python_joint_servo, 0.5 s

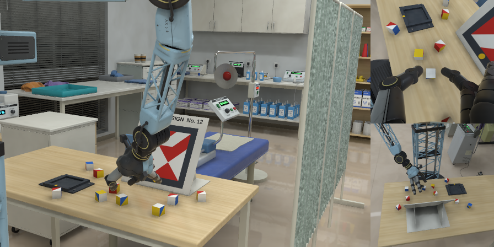R joints 86 83 27 113 34 13 -73, 431 -259 76, 45 50 -74, 78 -62 5, 43, tips 0 -35 176, 30 125 157, 0 32 178, -30 124 157. Torso joints 768. Camera -816 -766 559, 95 23 -20, 24 -97 3
arm.servo_j([1.494, 1.446, 0.463, 1.965, 0.593, 0.231, -1.283])
arm.gripper.move(0.043)
arm.move_thumb(0.000, -0.035, 0.176)
arm.move_index(0.030, 0.125, 0.157)
arm.move_middle(0.000, 0.032, 0.178)
arm.move_ring(-0.030, 0.124, 0.157)
torso.move(0.768)

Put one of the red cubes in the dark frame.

arm.servo_j([1.224, 1.335, 0.517, 2.138, 0.891, -0.436, -1.311])
arm.move_ring(-0.030, 0.124, 0.158)
torso.move(0.770)
